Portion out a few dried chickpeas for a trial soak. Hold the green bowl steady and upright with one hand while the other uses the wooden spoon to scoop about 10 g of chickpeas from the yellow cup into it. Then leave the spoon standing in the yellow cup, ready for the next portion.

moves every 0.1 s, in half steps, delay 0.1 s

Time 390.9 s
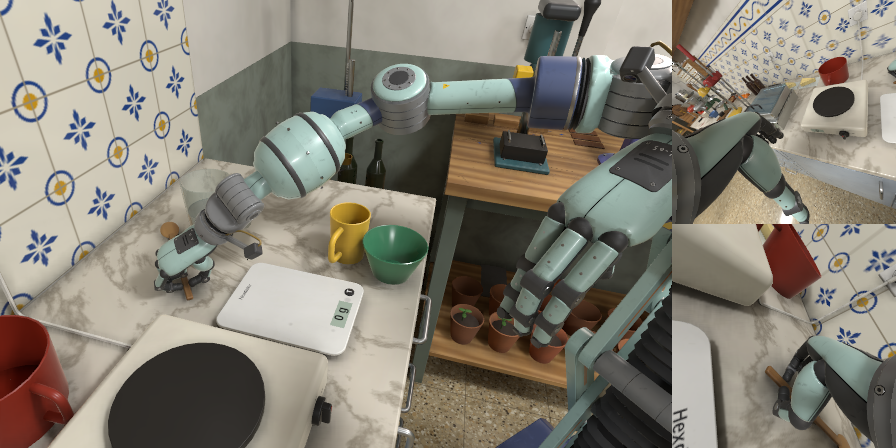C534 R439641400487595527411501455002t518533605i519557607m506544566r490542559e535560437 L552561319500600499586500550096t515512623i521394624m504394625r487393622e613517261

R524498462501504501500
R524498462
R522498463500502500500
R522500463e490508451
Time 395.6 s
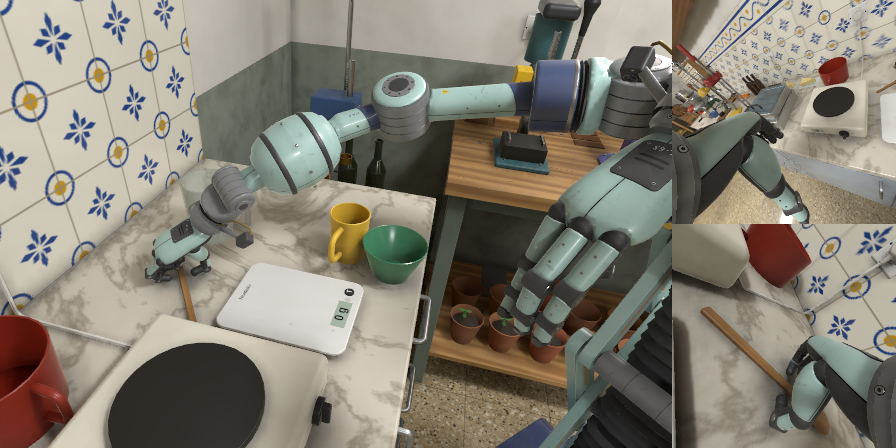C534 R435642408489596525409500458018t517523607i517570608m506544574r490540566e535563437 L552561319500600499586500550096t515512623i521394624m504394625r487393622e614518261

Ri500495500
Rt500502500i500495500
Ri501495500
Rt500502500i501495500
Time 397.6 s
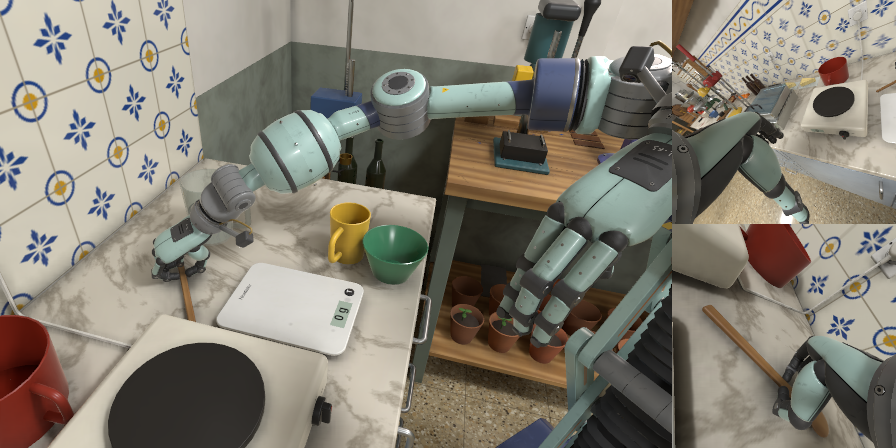C534 R435641408489596525409500459002t518533606i518557608m506544566r490541559e535562437 L552561319500600499586500550096t515512623i521394624m504394625r487393622e613517261

R510456498
R508452497
R508454497
R507454496
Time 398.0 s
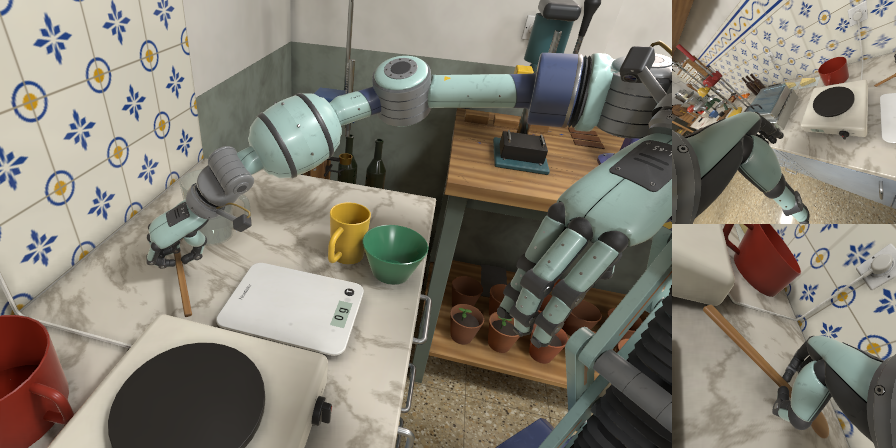C534 R435632407489596525409500459002t518533606i518557608m506544566r490541559e535557440 L552561319500600499586500550096t515512623i521394624m504394625r487393622e613517261

R508452494
R510446487
R511442483
R513440479
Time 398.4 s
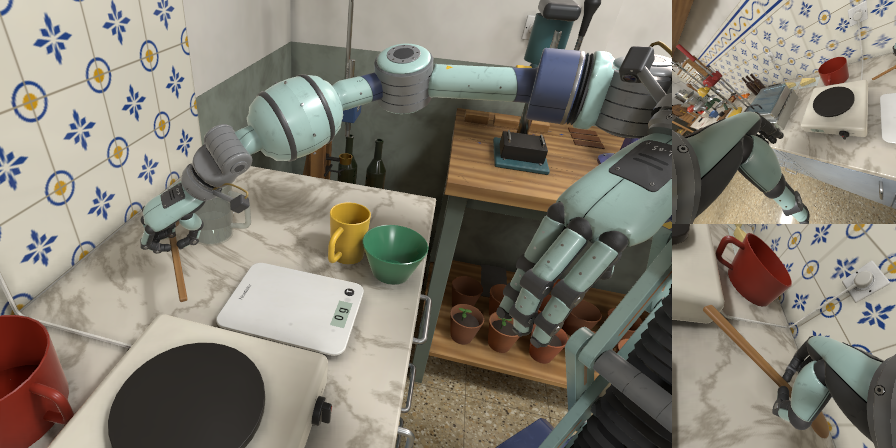C534 R435622405489596525409500459002t518533606i518557608m506544566r490541559e536552442 L552561319500600499586500550096t515512623i521394624m504394625r487393622e613517261

R514440477e488480466 Le499512496
R511448480e488482463
R510458484
R508476491
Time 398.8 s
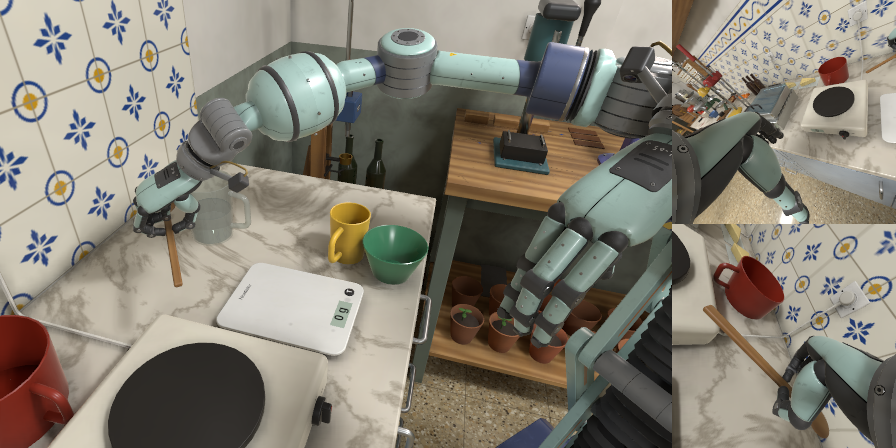C534 R436610400489596525409500459002t518533606i518557608m506544566r490541559e536546443 L552561319500600499586500550096t515512623i521394624m504394625r487393622e613517261

R507492499
hold
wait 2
Re488526466 Le499512496
Re491536469
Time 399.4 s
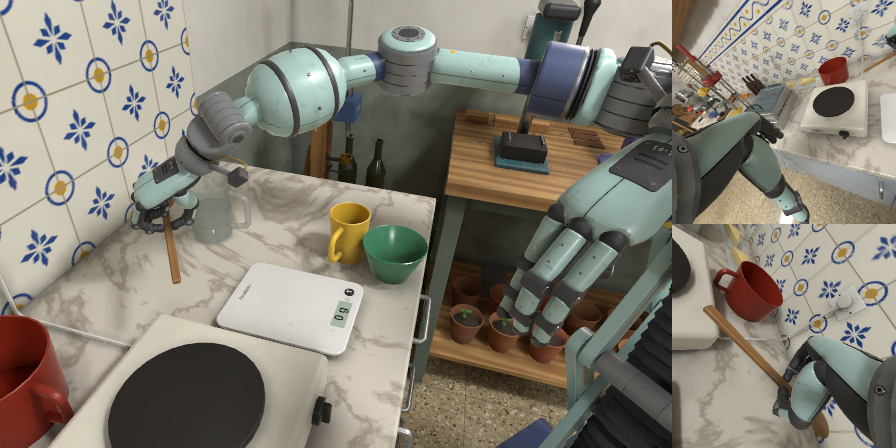C534 R436608399489596525409500459002t518533606i518557608m506544566r490541559e536545442 L552561319500600499586500550096t515512623i521394624m504394625r487393622e613517261

Re491538469
Re491538466 Le496516496
Re491538466
R506502503e493542465
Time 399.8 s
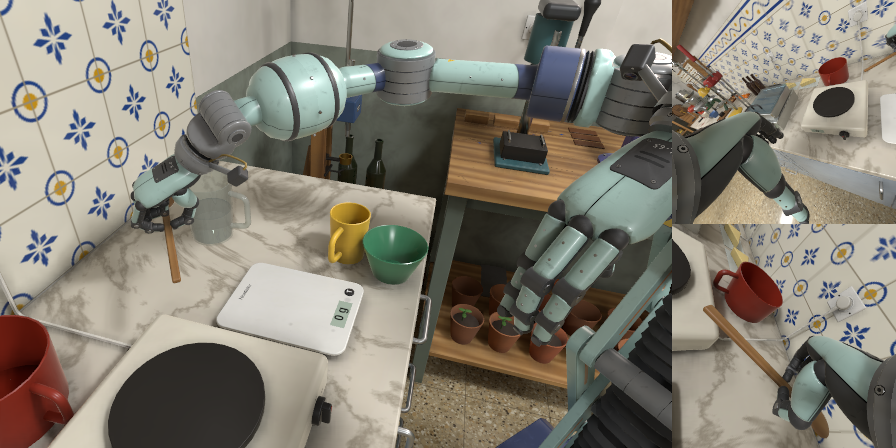C534 R436608399489596525409500459002t518533606i518557608m506544566r490541559e536551443 L552561319500600499586500550096t515512623i521394624m504394625r487393622e613517261

Re490530462
Re491534460
Re490532459
Re493532459
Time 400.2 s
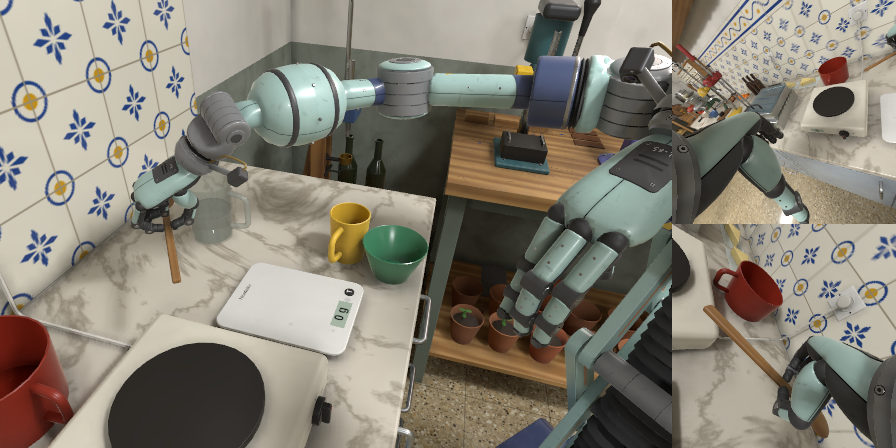C534 R436608399489596525409500459002t518533606i518557608m506544566r490541559e537558443 L552561319500600499586500550096t515512623i521394624m504394625r487393622e613518261

Re491530458
Re491530455
Re491528455
Re492530453
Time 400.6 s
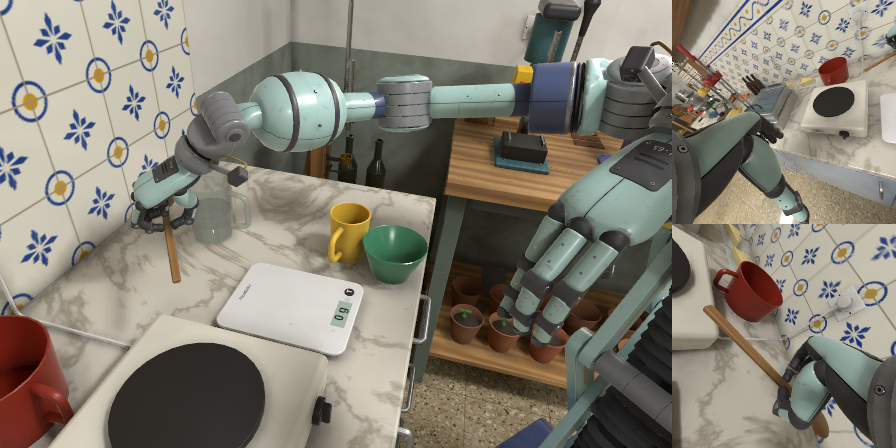C534 R436608399489596525409500458002t518533606i518557608m506544566r490541559e537564442 L552561319500600499586500550096t515512623i521394624m504394625r487393622e613518261

Re491528452
Re492526451
Re492526448
Re492524448
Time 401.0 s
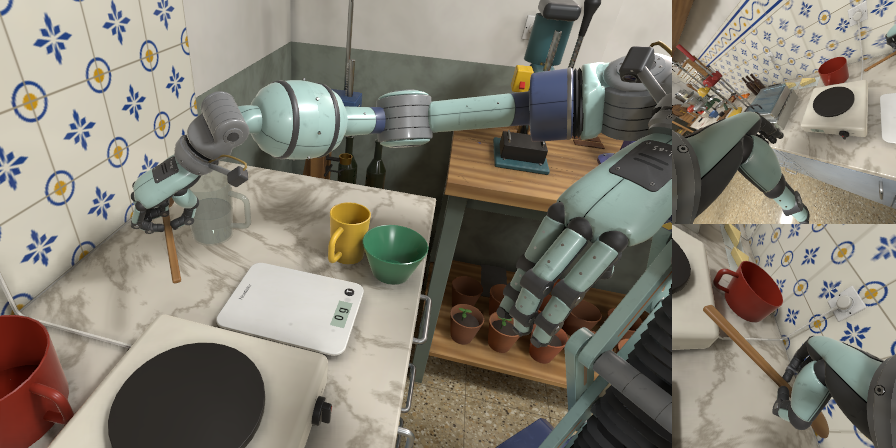C534 R436608399489596525409500458002t518533606i518557608m506544566r490541559e538570439 L552561319500600499586500550096t515512623i521394624m504394625r487393622e613518261

R506500503
hold
hold
hold
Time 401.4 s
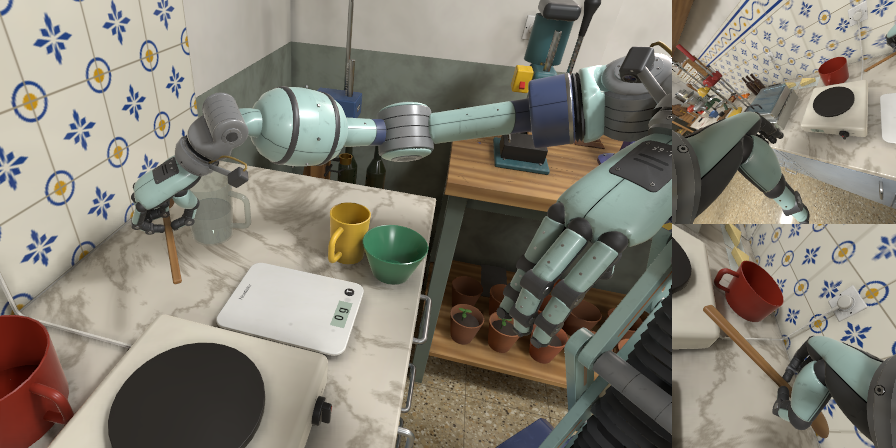C534 R437609399489596525409500458002t518533606i518557608m506544566r490541559e538574437 L552561319500600499586500550096t515512623i521394624m504394625r487393622e613518261

R507494501499502501500 L503500506500502500500
R517484497493508501500 L499506516501508501500t500497501i500503501m500504500r500504500
R530472493486514503500 L493512530503518503500t500493501i500507501m500507500r500507500
R542458491482518504500 L488520544504526501500t500490501i500510501m500510500r500510500
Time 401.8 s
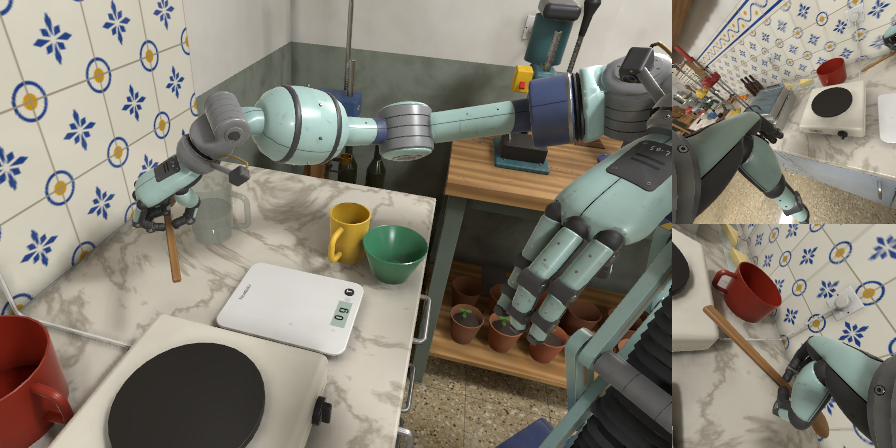C534 R438607399489597523408499461002t518533606i518556608m506544566r490541559e539574438 L551562321500600500588500548096t515511623i521395624m504395625r488394622e613519261

R552450490476522504500 L484524554504532501500t500490500i500510500m500510500r500510500
R555448487473524504500t499501499m500500501e507514504 L482526558506534503500t500490500i500509500m500511500r500510500
R555448487473524504500t499502499i501495497 L482528558507534504500t500490500i500510500m500511500r500510500
R554450488476524504500i501494497m500500499r500501499 L482528555507534504500t500489500i500510500m500511500r500511500
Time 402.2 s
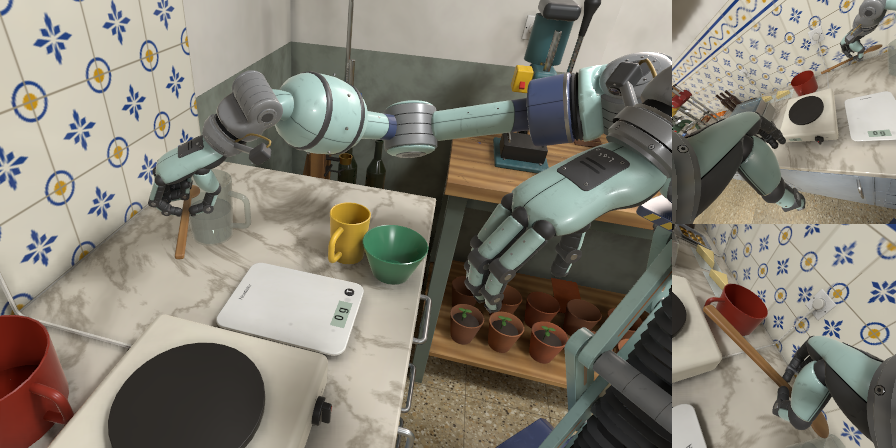C534 R448597395488599509403490477002t518533606i518556608m506544566r490541559e542577446 L547567331499600503596500527075t515498624i521409625m504408625r488407622e609524263

R554452488476526504500t499503499m500501498r500501498 L482528555506534503500t500489500i500510500m500510500r500511500e482538510
R552458492475526503500t500504498i502493496m500501498 L482526555506534503500t499500500i500502500m500503500r500506500
R550462501475526503500t500505498m500501498r500501498 L482526555506534503500t500489499i500506499m500503499r500505500
R550468507476526504500 L481528557506534503500t500501500i500502500m500502500r500501500
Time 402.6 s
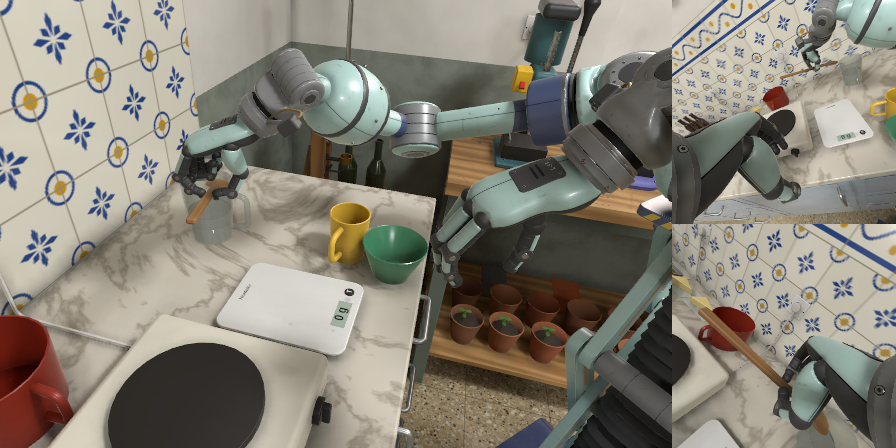C534 R458587392484598493401484498002t517533607i519556608m506545565r490542557e546579451 L542574343499600508600501501053t515487624i521420626m504420625r488420622e604530266

R548474511477526503500 L482528558507534504500t500498500i500505500m500505500r500503500
R547480518477526503500 L482526555507534504500t500498500i500501500m500500501
R545484522477526503500 L482528555507534504500t502478496i500511498m500504499
R543490528479528502500t500504498 L488530558507532504500t500499500i500501500m500501500e485538521
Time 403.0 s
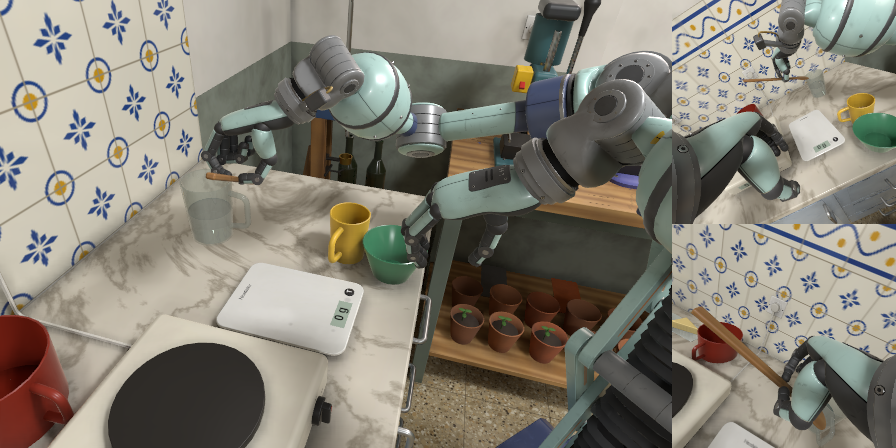C534 R468581393478595479404483521002t517534607i520556608m506545563r490543556e550581456 L537580356499599513597504475046t515484624i521424625m504423625r488423622e600538271

R541496535479528502500 L494534561506532506500t500499500i500501500m500502500e485540524
R541502541480528503500m500500499 L499538561506530511500t499509502i500496501
R540506545482530502500t501504498 L505542564507528513500
R539508546480530500500e521516513 L513546566507528515500t500503500
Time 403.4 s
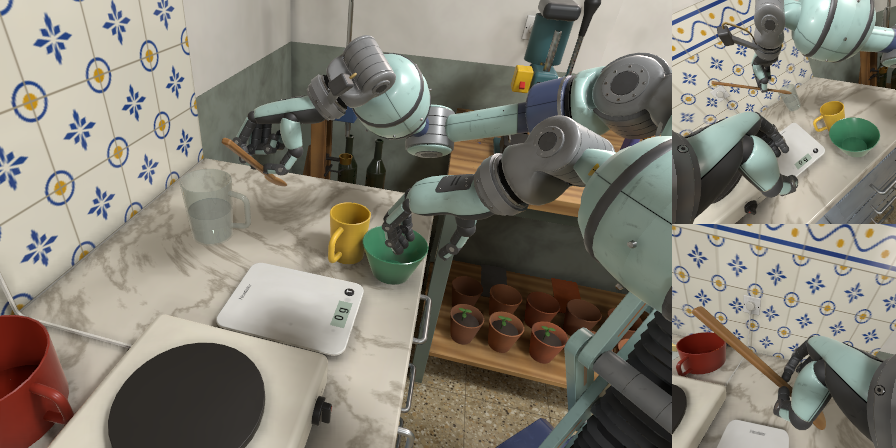C534 R477580400470590469411486544002t517534607i520556608m506545563r490543556e556585463 L535588369498598517587510452038t515479624i521427625m504425625r488424622e596546277

R539510546480528500500 L520550568507528518500i500499500
R540512548480528500500 L526556568506526520500
R539512546480528500500 L530560572507524521500
R539510546482530502500 L535562573509524523500e506586528
